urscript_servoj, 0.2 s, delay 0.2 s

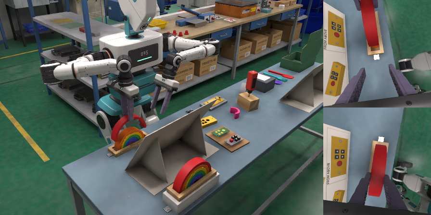R joints 115 66 -100 122 -74 95 -34, 365 -279 166, 0 0 -100, -100 0 0, 35. L joints 95 16 -88 108 95 -68 2, 363 -97 132, 0 -41 -91, -100 0 0, 62. Torso joints 307. Base. Camera 1305 -916 865, -64 58 -50, 67 74 0
servoj([2.0151, 1.1498, -1.7515, 2.1306, -1.2976, 1.6659, -0.5892]) # right
rq_move(185) # right
servoj([1.6578, 0.2831, -1.5405, 1.8800, 1.6560, -1.1788, 0.0316]) # left
rq_move(131) # left
set_torso([0.307])
set_base([0.000, 0.000, 0.0000])

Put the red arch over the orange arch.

servoj([1.9480, 1.1653, -1.7798, 2.1636, -1.3707, 1.6030, -0.5806]) # right
rq_move(220) # right
set_base([0.000, 0.000, -0.0004])
